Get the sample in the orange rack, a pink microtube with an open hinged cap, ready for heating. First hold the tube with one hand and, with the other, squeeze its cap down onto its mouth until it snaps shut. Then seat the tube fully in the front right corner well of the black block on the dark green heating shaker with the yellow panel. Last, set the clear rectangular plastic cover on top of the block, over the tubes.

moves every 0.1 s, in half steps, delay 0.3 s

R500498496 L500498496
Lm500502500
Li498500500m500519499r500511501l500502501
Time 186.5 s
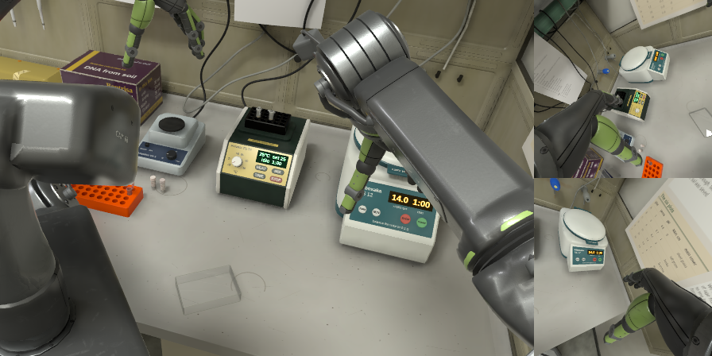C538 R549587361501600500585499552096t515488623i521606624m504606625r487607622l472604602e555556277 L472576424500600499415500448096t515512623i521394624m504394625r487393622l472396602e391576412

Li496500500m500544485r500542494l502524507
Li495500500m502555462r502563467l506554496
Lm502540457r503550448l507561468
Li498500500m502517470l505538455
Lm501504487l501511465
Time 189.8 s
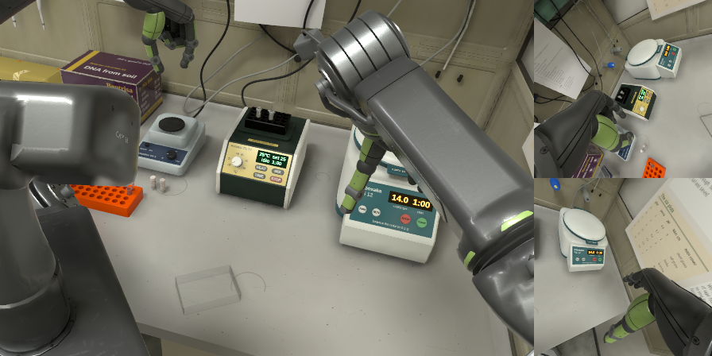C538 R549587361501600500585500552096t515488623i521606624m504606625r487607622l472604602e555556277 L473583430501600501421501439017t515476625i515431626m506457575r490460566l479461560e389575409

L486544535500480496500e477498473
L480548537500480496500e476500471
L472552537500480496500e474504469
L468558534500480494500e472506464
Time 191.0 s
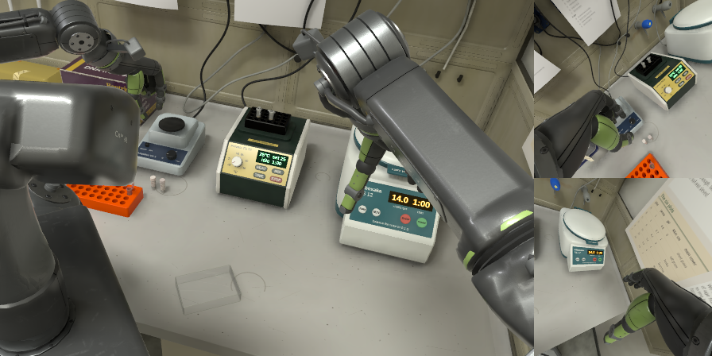C538 R549587361501600500585500552096t515488623i521606624m504606625r487607622l472604602e555556277 L455619451514599500454506411017t515476625i515431626m506457575r490460566l479461560e374577389

L471562482491486483500
L477558479491488483500e482528469
L481554475491488483500e482530469
L487548475491490483500e485528473
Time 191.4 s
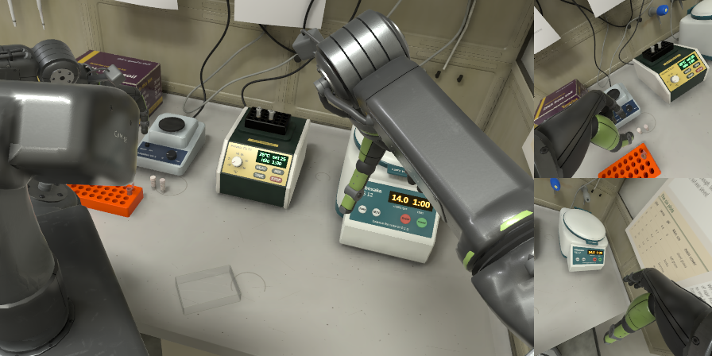C538 R549587361501600500585500552096t515488623i521606624m504606625r487607622l472604602e555556277 L447633450526596496465505406017t515476625i515431626m506457575r490460566l479461560e368581381

L491542475493492486500e489520475
L495534476493492486500e491518477
L499528478493494488500e491518481
L501522480495496490500e493516486
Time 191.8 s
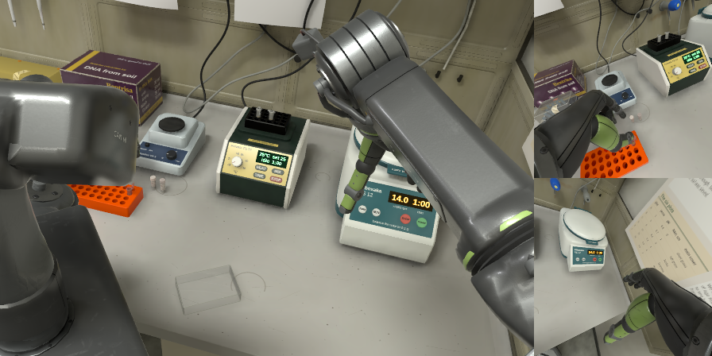C538 R549587361501600500585499552096t515488623i521606624m504606625r487607622l472604602e555556277 L444645445539592492474503403017t515476625i515431626m506457575r490460566l479461560e365587374

L501516484496496492500e497514490
L501510490
L502504494498498498500
R502500498
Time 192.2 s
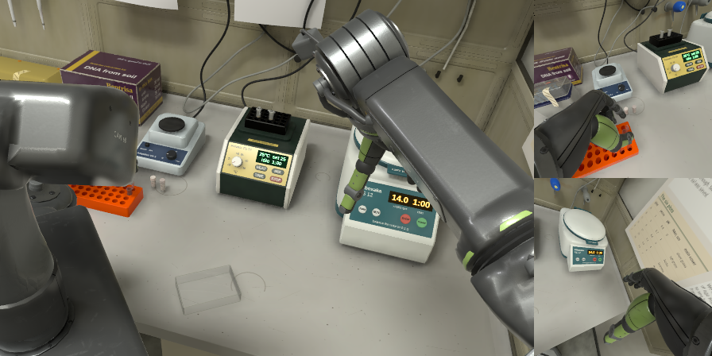C538 R549587361501600500585499552096t515488623i521606624m504606625r487607622l472604602e555556277 L443651440547588490479501402017t515476625i515431626m506457575r490460566l479461560e363591370

hold
hold
hold
hold
hold
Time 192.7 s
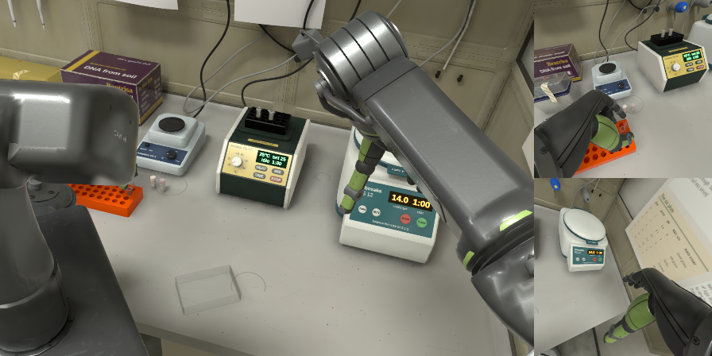C538 R549587361501600500585499552096t515488623i521606624m504606625r487607622l472604602e555556277 L443652439549587490480500402017t515476625i515431626m506457575r490460566l479461560e362592369

L504498500
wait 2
L500500498
L498506504
L497514510
L497524512
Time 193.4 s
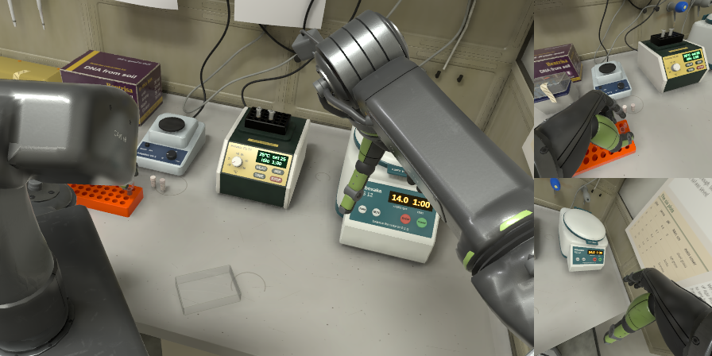C538 R549587361501600500585499552096t515488623i521606624m504606625r487607622l472604602e555556277 L444652440549587490480500402017t515476625i515431626m506457575r490460566l479461560e362592369

L495530512
L498530508
L502526502
L502520498
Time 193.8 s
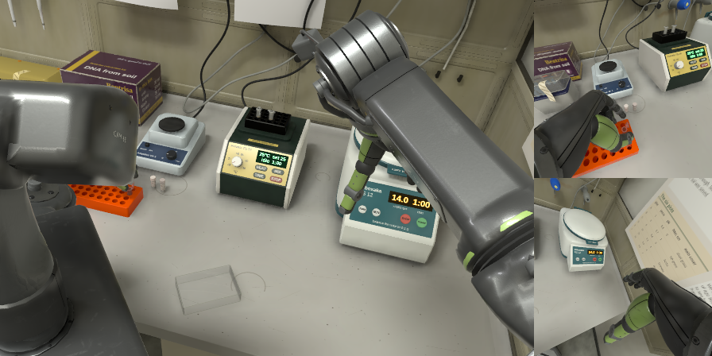C538 R549587361501600500585499552096t515488623i521606624m504606625r487607622l472604602e555556277 L443656441549587490480500402017t515476625i515431626m506457575r490460566l479461560e363593371

L502510498
L502504498
hold
Li499499500
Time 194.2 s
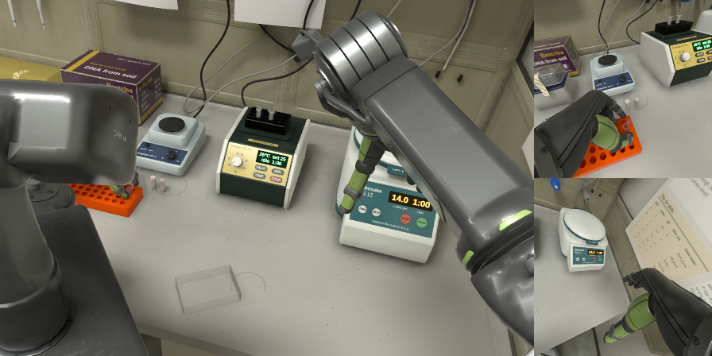C538 R549587361501600500585499552096t515488623i521606624m504606625r487607622l472604602e555556277 L442662442549587490480500402017t515476625i515431625m506457575r490460566l479461560e363595374

hold
L500502498t500494500i499504500
L500500496
L498498496t501494500i500504500
Lt500495500i500506500
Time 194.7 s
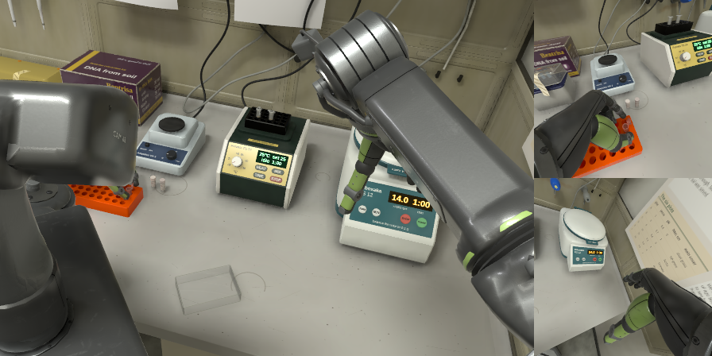C538 R549587361501600500585499552096t515488623i521606624m504606625r487607622l472604602e555556277 L442662443549587490480501402017t515476625i515432625m506457575r490460566l479461560e363595374

L498500496t500495500e498504496
Lt500495500i500506500
L500498496t500495500i501506500
Lt500495500i501506500
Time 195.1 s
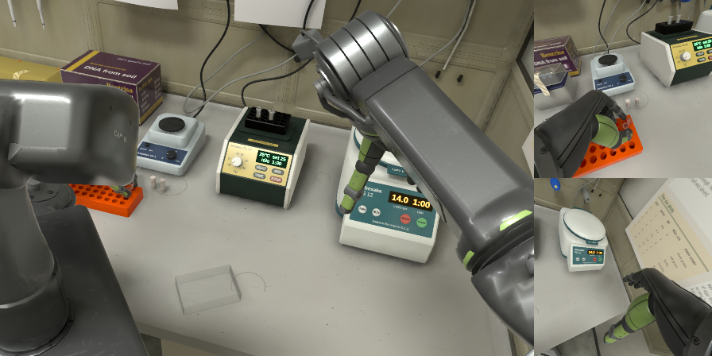C538 R549587361501600500585499552096t515488623i521606624m504606625r487607622l472604602e555556277 L442662442549587490480500402008t515469625i515435626m506457575r490460566l479461560e363595373

Lt500495500i501506500
Lt501491497i501509497m500500499r500500499l500500499
Lt502482492i503518492m500500497r500500497l500500497
Lt503474487i505525487
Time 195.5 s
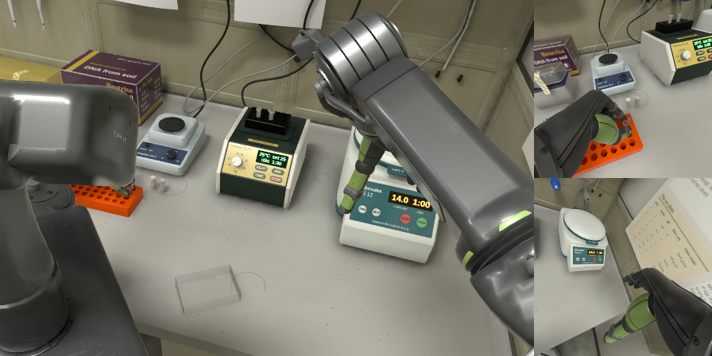C538 R549587361501600500585499552096t515488623i521606624m504606625r487607622l472604602e555556277 L441662442549587490480500402000t515464625i516442626m506457575r490460566l479461560e362595372

Lt503475488i505524488m500500497r500500497l501500497
L502496500t504474489m500500497r500500497l501500498
L502490498m500500497r500500497l501500498
L502482498m500500497r500500497l500500498
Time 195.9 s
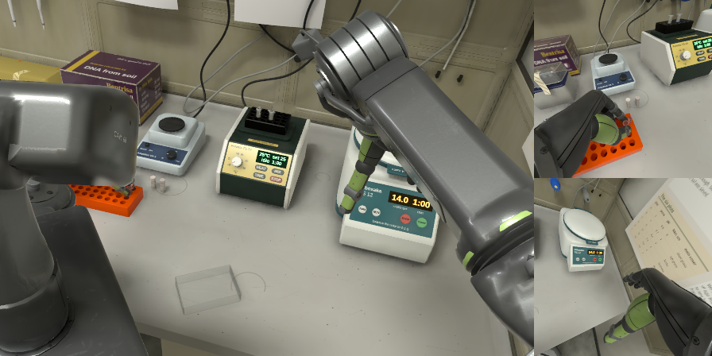C538 R549587361501600500585499552096t515488623i521606624m504606625r487607622l472604602e555556277 L441662442549587490480500402000t515462624i516444625m506456572r490460564l479461557e362595373

L502466498
L502454498m500500497r500500497l500500498
L500456498
L500466498m500500497r499499498l500499498
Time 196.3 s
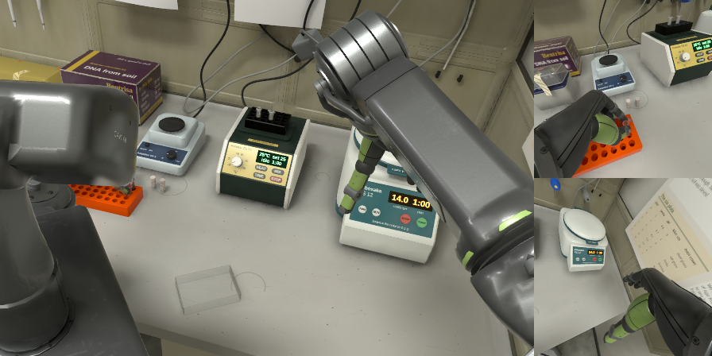C538 R549587361501600500585499552096t515488623i521606624m504606625r487607622l472604602e555556277 L442660442549587490480500402000t515462624i516444625m506456568r491460560l479461555e363593372

L500480498
L502492498m500500497l500499499
Lm500499498r500499499l500499499
hold
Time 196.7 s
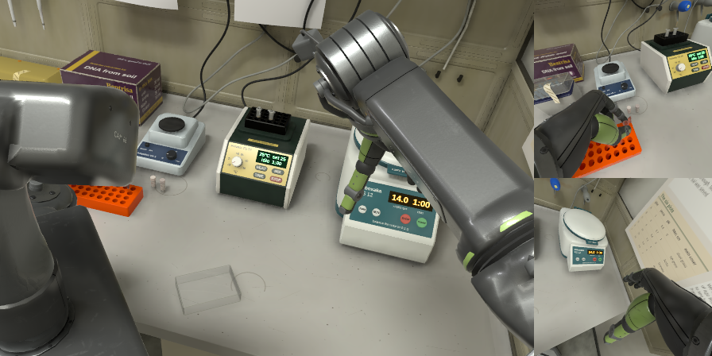C538 R549587361501600500585499552096t515488623i521606624m504606625r487607622l472604602e555556277 L441651442549587490480500402000t515462624i516444625m506456565r490460558l479460552e363591369

hold
Rt518509502i501507497m500503500r500501500 Lr500498499
Rt548539497i502520490m500516497r499508497l499502499
Rt559569479i504529482m500529491r498521491l496506496
Rt536587459i505530476m500537482r497525486l492512490
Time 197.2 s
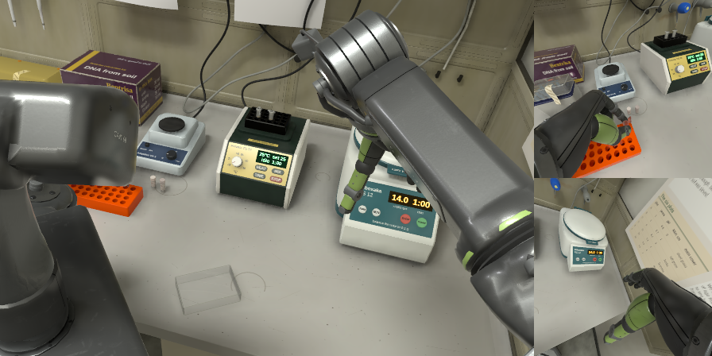C538 R549587361501600500585499552096t515488623i521606624m504606625r487607622l472604602e555556277 L442651442549587490480500402000t515462624i516444625m506455563r490459557l478459551e363591369

Rt497578456m501529481r496526482l491514488
Rt481548471l492513487
Rt484521488i500503496m500506494r499506495l496505494
Rt491504500i497493507m499494505r500498501l498502497
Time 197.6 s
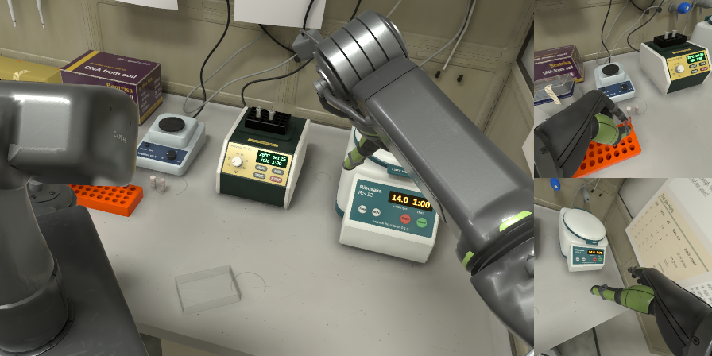C538 R549587361501600500585499552067t578553605i525634608m504637616r486626613l468610599e555556277 L442651442549587490480500402000t515462624i516444625m506455563r490457556l478459551e363591369

Rt495489508i491463523m499457522r500478513l500493506
Rt489474512i492431525m500411508r504429513l505460514
Rt479461507i496422513m502407469r507407478l513428495
Rt468456495i499450501m503440450r506429453l515432464
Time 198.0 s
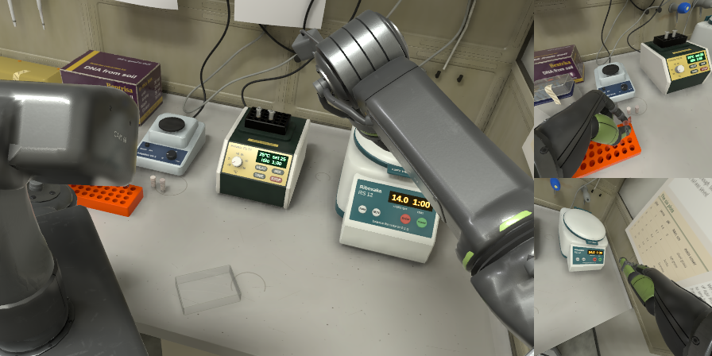C538 R549587361501600500585499552029t560600577i525637604m504651605r483640602l461618591e555556277 L442651442549587490480500402000t515462624i516444625m506455563r490457556l478459551e363591369

Ri499478497r503472454l504464457
Rt487483496i500494498r501496479l505492475
Rt493497497i500496499m500500496r500500493l504500494
R502502500t497498499l501501496
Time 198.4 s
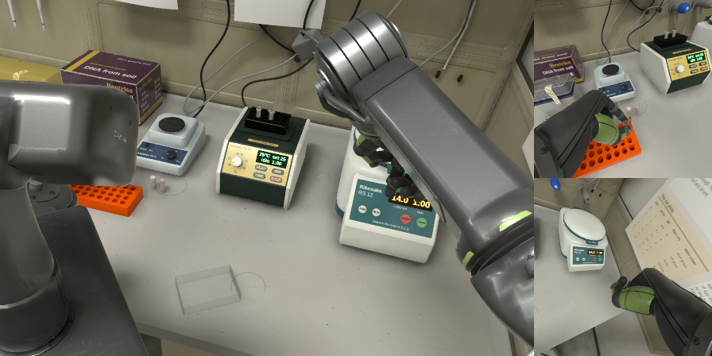C538 R549587361501600500585499552000t537563586i518557627m505547588r489544589l472546588e555556277 L442651442549587490480500402000t515462624i516444625m506455563r490457556l478459551e363591369

R500512508504492500500m500500499 L510494497
R497528518508482498500r500500499 L525488491500502500500
R496552534512468497500 L551484487500508500500
R493574550516456495500 L575482484500516500500t505474489
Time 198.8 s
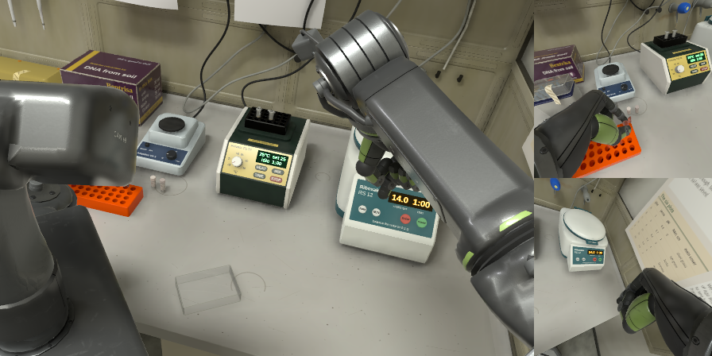C538 R549588361501600500585499553000t522546581i517549625m506544574r490540567l478539561e556557277 L442651442549587490480500402000t515462624i516444625m506455563r490457556l478459551e363591369

R493586560520450495500 L595486487502528500500
R491590562522446495500 L609492490502538500500e531522602
R489590557522446495500 L613494490500542500500e540528610
R485590551522446495500 L613492488500544500500e552532611
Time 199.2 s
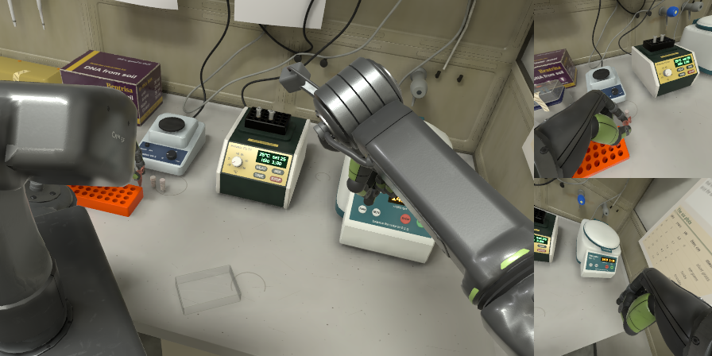C538 R548598368502600509572492569000t521545581i517548625m506544574r490540566l477539560e561563277 L451648440548587487474500403000t515462624i516444625m506455563r490457556l478459551e364589376

R482590543522444495500 L609496480502542500500
R480590537524444495500 L606500472502540500500
R478588533524446495500 L596506461502536500500
R478588533522448495500 L589510453500532498500
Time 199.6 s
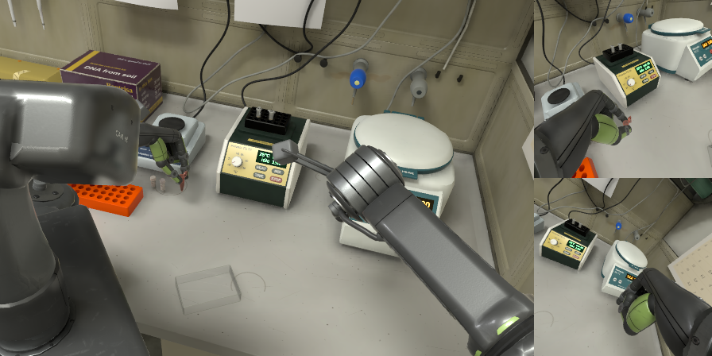C538 R545617382499597524539478589000t521545581i517548625m506544574r490540566l477539560e570581278 L475647437542587473446499416000t515462624i516444625m506455563r490457556l478459551e373594399

R478580533520456497500 L583512446500530498500
R476572531516466497500e496540530 L583512446502530500500
R476560529510480499500 L583512446502532500500
R476548529504492500500 L583514448500530498500
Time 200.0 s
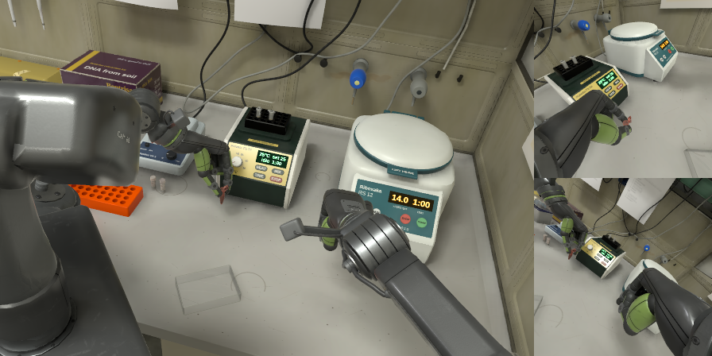C538 R539638392489592538496461592000t521545581i517548625m506544574r490540566l477539560e574602280 L499650428532586461423500436000t515462624i516444625m506455563r490457556l478459551e391603420

R475544527 L573518452500526500500
R477540525 L558520461502522500500
R481532519500500498500 L535526474502514498500
R485520513 L517532487
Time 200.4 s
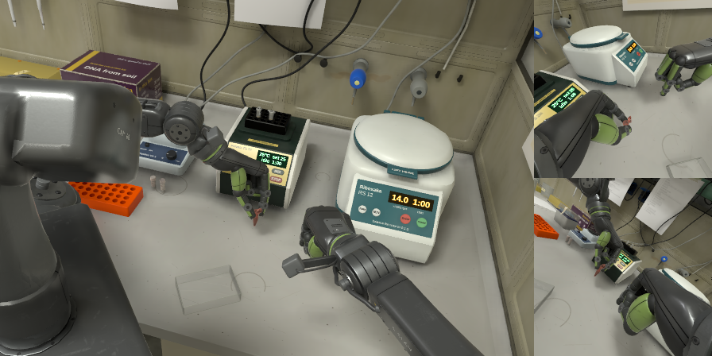C538 R535650398484590542484456588000t521545581i517548625m506544574r490540566l477539560e573608286 L515653418523587456412500453000t515462624i516444625m506455563r490457556l478459551e406609429

R490508505 L504528494
R494502500 L498522496500500500500
L498514498
L500506498
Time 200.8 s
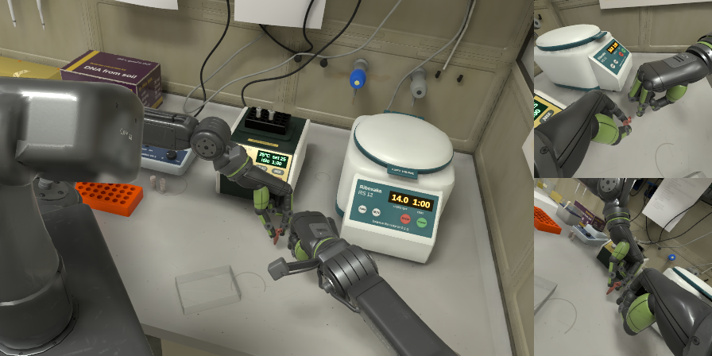C538 R530658404485590541483456588000t521545581i517548625m506544574r490540566l477539560e570615292 L524660413518587454407500463000t515462624i516444625m506455563r490457556l478459551e416614433

hold
hold
hold
hold
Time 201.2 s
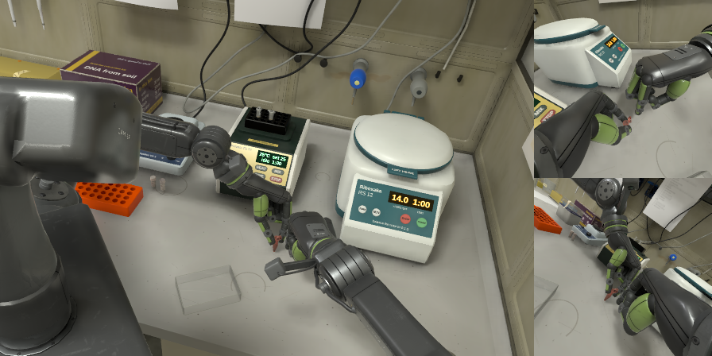C538 R530658404485590541484456588000t521545581i517548625m506544574r490540566l477539560e570616292 L523663412518587454407500463000t515462624i516444625m506455563r490457556l478459551e417615433

hold
R498496494 L498496496
hold
R498496496
hold
L498498498
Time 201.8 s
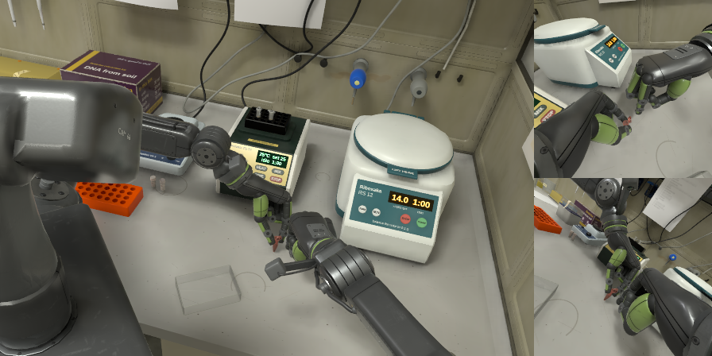C538 R530658403485590542484456588000t521545581i517548625m506544574r490540566l477539560e570616292 L523663412518587454407500463000t515462624i516444625m506455563r490457556l478459551e416615433

hold
L498500496
L500500496
L500500498
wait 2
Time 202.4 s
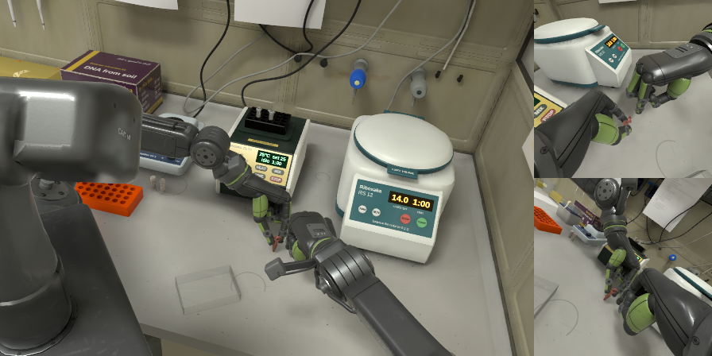C538 R530658403485590541484456588000t521545581i517548625m506544574r490540566l477539560e570615291 L523663412518587454407500463000t515462624i516444625m506455563r490457556l478459551e416615433

hold
L498500496
hold
L500500496
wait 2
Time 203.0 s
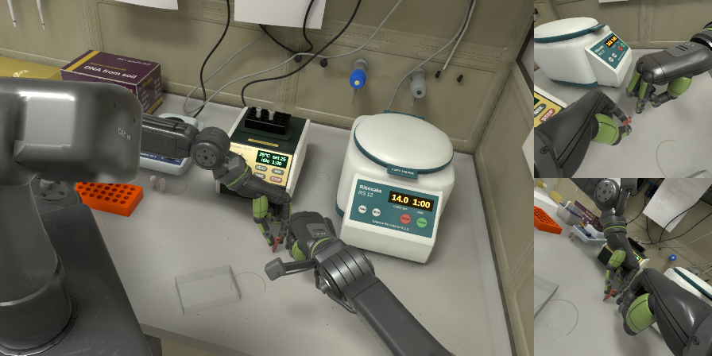C538 R530658403485590541484456588000t521545581i517548625m506544574r490540566l477539560e570615291 L523664412518587454407500463000t515462624i516444625m506455563r490457556l478459551e416615433

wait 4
L500500498
hold
hold
L498502496
hold
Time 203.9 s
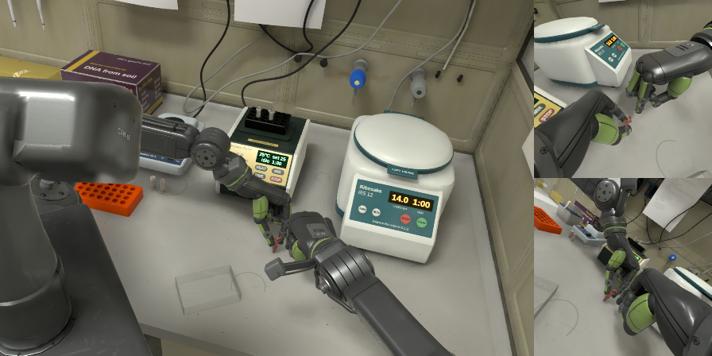C538 R530658403485590541484456588000t521545581i517548625m506544574r490540566l477539560e570615291 L523664412518587454407500463000t516462624i516444625m506455563r490457556l478459551e416615433

hold
hold
R492496506
R485494513
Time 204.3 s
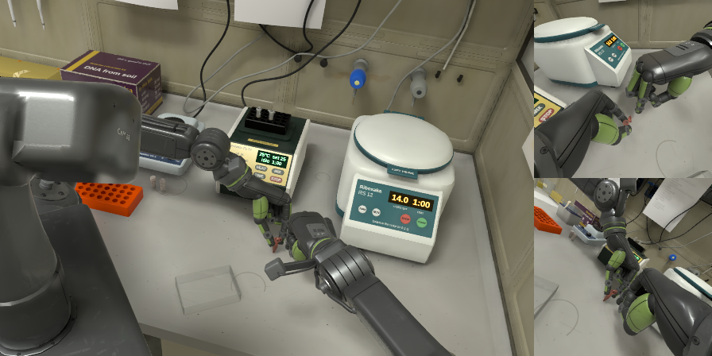C538 R530658403485590541484456588000t521545581i517548625m506544574r490540566l477539560e570615291 L523664412519587454407500463000t516462624i516444625m506455563r490457556l478459551e416615433

R483494517 L498502498
R483494517
R483496517
R483496515
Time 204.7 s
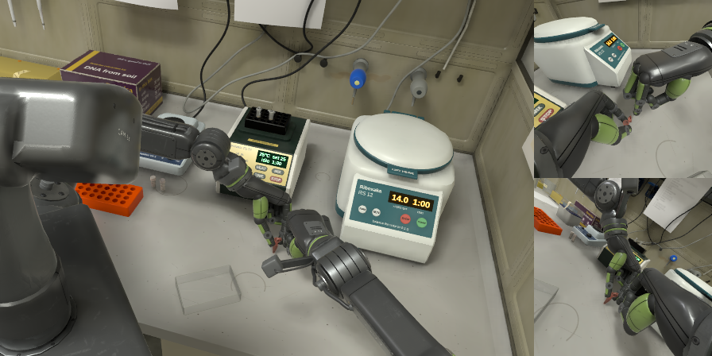C538 R528657405485590541484456588000t521545581i517548625m506544574r490540566l477539560e569616294 L523664412519587454407500463000t516462624i516444625m506455563r490457556l478459551e416615433

R485498513
R487500511
R494504506
R498508500
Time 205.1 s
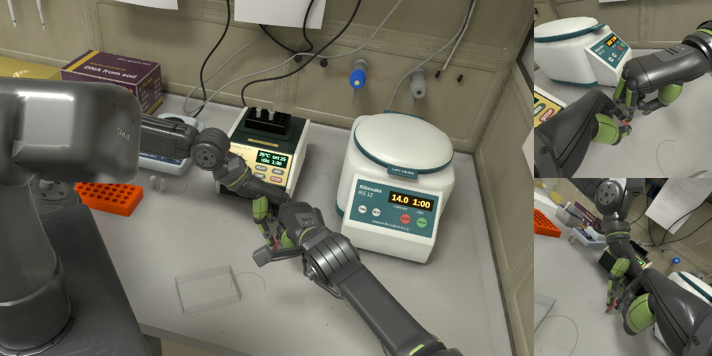C538 R525657409485590541484456588000t521545581i517548625m506544574r490540566l477539560e567617298 L523664412519587454407500463000t516462624i516444625m506455563r490457556l478459551e416615433

R500510496
R500510496
R500510498i500499500
Rm500500501
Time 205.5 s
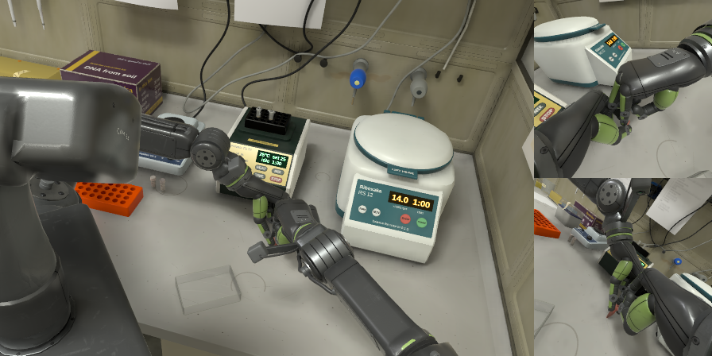C538 R523658411485589542484456588000t521545581i517549625m506543574r490540566l477539560e566618299 L523664413519587454407500463000t516462624i516444625m506455563r490457556l478459551e416615433

Ri500498499
hold
R502510496i500499500
R502512496
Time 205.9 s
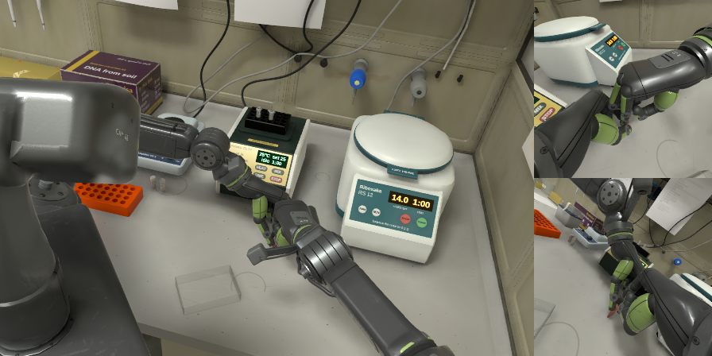C538 R523658411485589543484455588000t521545581i517549625m506543574r490540566l477539560e566619300 L523664413519587454407500463000t516462624i516444625m506455563r490457556l478459551e416615433

R502518496m500501500
R502524496
R504528496
R506532496
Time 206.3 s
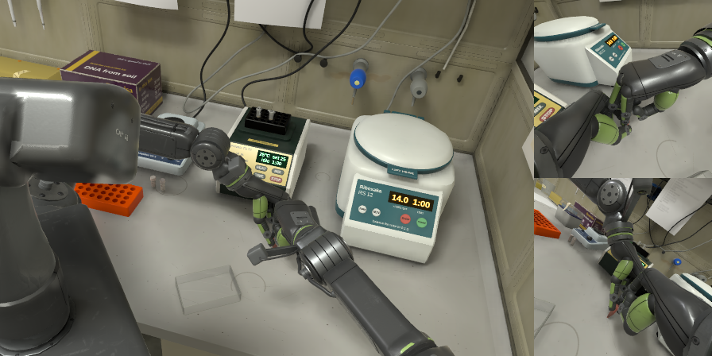C538 R523658411485589543484455588000t521544581i517549625m506543575r490540566l477539560e566619299 L523664413519587453407500463000t516462624i516444625m506455563r490457556l478459551e416615433

R506532496i501497499
R506530496i501496499
hold
hold
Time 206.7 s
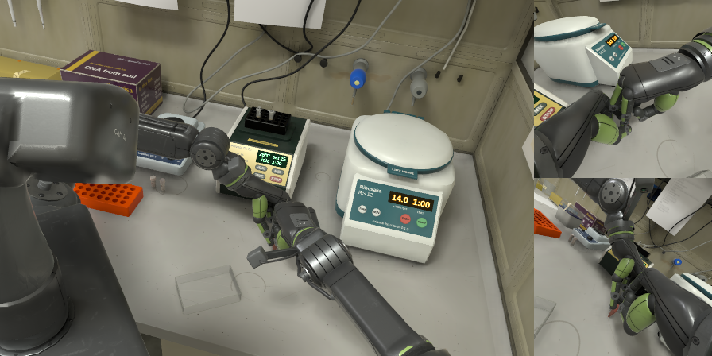C538 R523659411484588544483454587000t521544581i517550625m506544574r490540566l477539560e566620299 L523664413519587453407500463000t516462624i516444625m506455563r490457556l478459551e417615433

R504522496i501494498
R504512496
R502500496i501493497
R502486496
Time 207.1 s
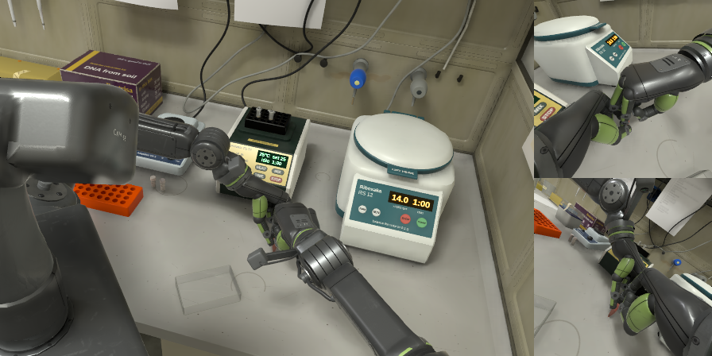C538 R523659411484588544483454587000t521544581i517551626m506544575r490540566l477539560e566620299 L523664413518587453407500463000t516462624i516444625m506455563r490457556l478459551e417615433

R504478492i500493497
R509472486m499500500
R509478484i500500501
R507486486i500502501m500499500
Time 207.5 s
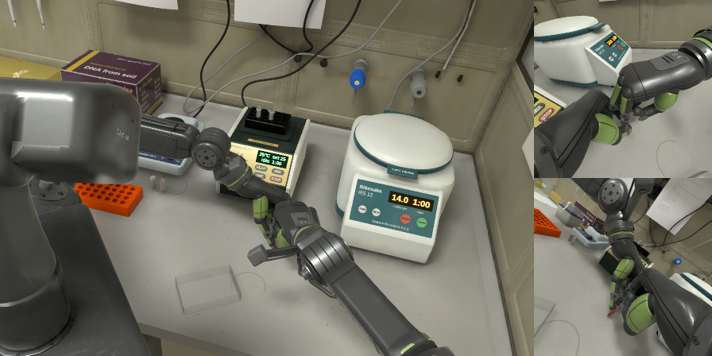C538 R524658411485589542484456588000t521544581i518546624m506544574r490540566l477539560e566618299 L523664412518586453407500463000t516462624i516444625m506455563r490457556l478459551e417615433

R505492490i499503501m501500500
R502494494i499504501
R500496496i499502501
Ri500500501
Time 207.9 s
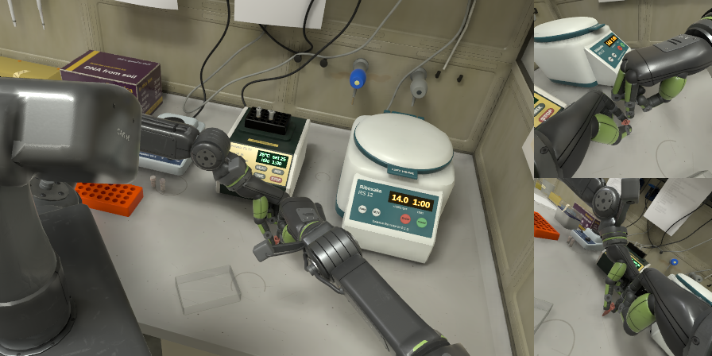C538 R526654408485590542484456588000t521544581i518544623m505543574r490540566l477539560e568614297 L523664412519587454407500463000t516462624i516444625m506455563r490457556l478459551e416615433

Ri500499500
Ri500501500
R502498496
R509494488
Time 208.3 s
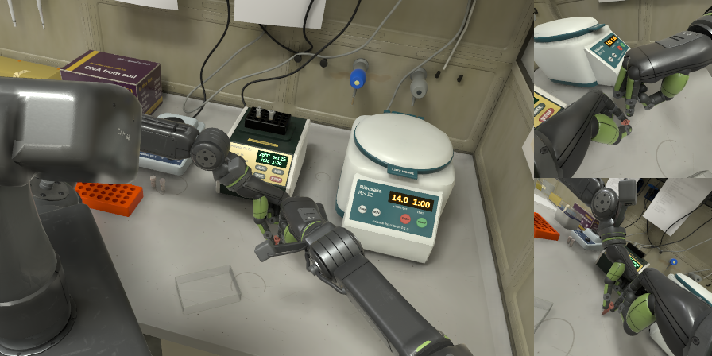C538 R526653408485590541484456588000t521544581i517547624m506544574r490540566l477539560e568614297 L523664412519587454407500463000t516462624i516444625m506455563r490457556l478459551e416615433

R517488477 L500498498
R528480463 L500484502
R539474450500500502500 L500466508
R541470438498504500500 L497446516500496500500
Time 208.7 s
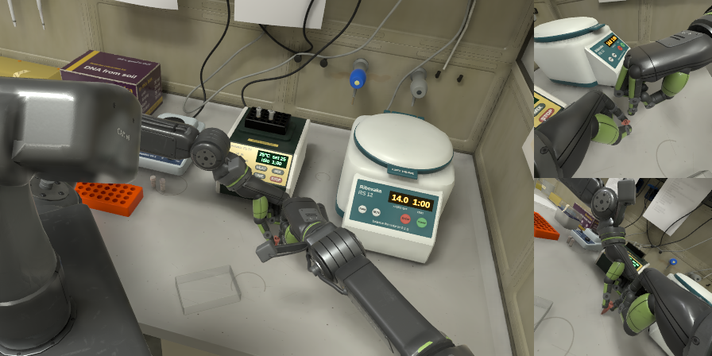C538 R527653407485590541484456588000t521544580i518546624m506544574r490540566l477539560e569613296 L523664412519587454407500463000t516462624i516444625m506455563r490457556l478459551e416615433

R540470428496508498500 L497436522500490500500
R539468418492512498500 L496432532500476498500
R539466408488514495500 L496434542500460498500
R539466404488516495500 L493434548500450500500
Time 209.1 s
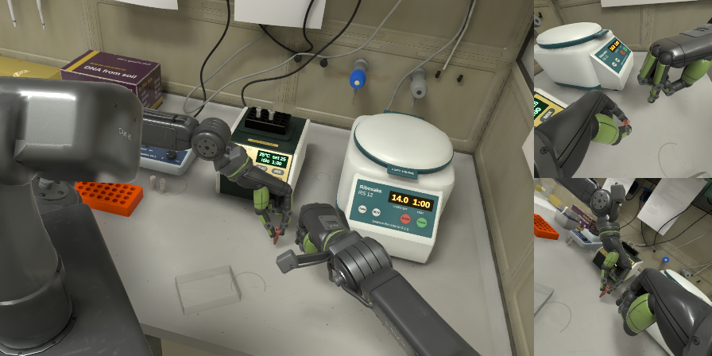C538 R535648398485590541485457589000t521544580i518546624m506544574r490540566l477539560e573607285 L523658415519587454407500462000t516462624i516444625m506455563r490457556l478459551e416613433

R539466404488518495500 L495434550500448500500
R539466406486518493500 L495436550500448498500
R535468414486516495500e488460423 L497438548500448498500
R528476431490512495500 L498438546500450498500t502474488i504524489e522490509
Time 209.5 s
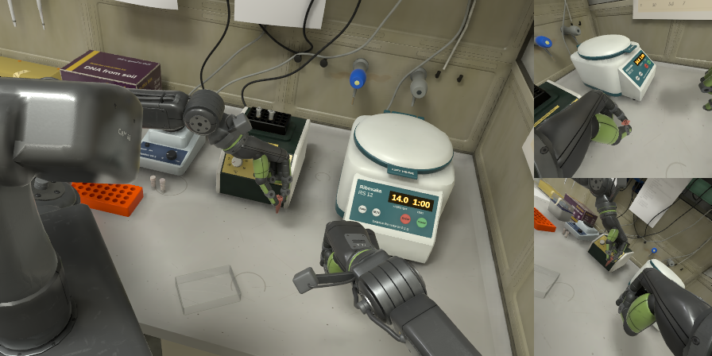C538 R544642379492593536493463593000t521544580i518546624m506544574r490540566l477539560e575601266 L523644424531586460420500440000t516462624i516444625m506455563r490457556l478459551e412610432

R519484453494508498500i500502501 L498438546500450498500e529490512
R509490476 L497440550500450498500e535490514
L497448552500450500500e542494510
L497462558500458500500t508476489e538494508
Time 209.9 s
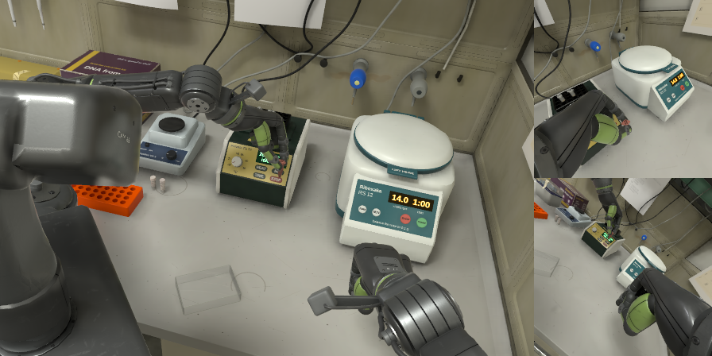C538 R552636361500596529503471596000t521544580i518546624m506544574r490540566l477539560e573594250 L523631435544586474449500414000t516462624i516444625m506455563r490457556l478459551e414608433

L499480564500466500500e528498506
L498494568500470500500e522498503
L498498568500472500500t511477490i502525488
L498500568500474498500
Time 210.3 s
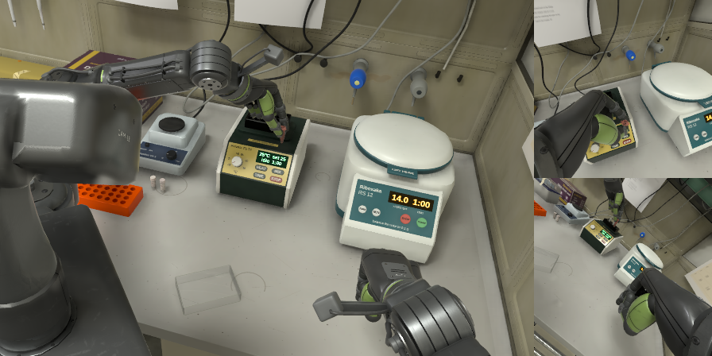C538 R553635358500596528504472596000t521544581i518548625m506544574r490540566l477539560e573594247 L522620448551586491481500402000t510460623i519444625m506455563r490457556l478459551e422607435

L499500564500476498500
L499500548500482500500
L498498530502488500500i504524489
L499498514502492500500
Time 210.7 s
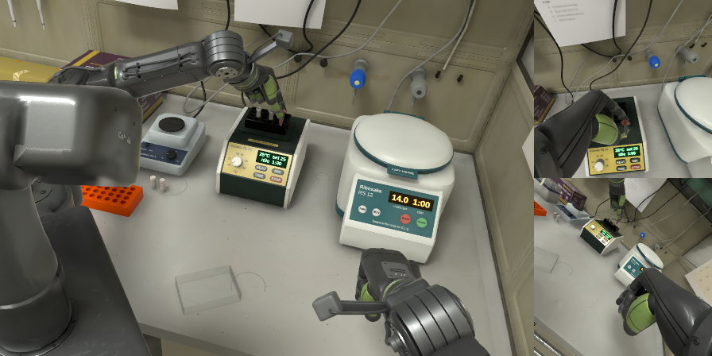C538 R553635358500596528504472596000t521544581i518548625m506544574r490540566l477539560e573594247 L522620464552586501502500400000t513460623i517443626m506455563r490457556l478459551e426607436

L500498504
hold
hold
Lt501475489
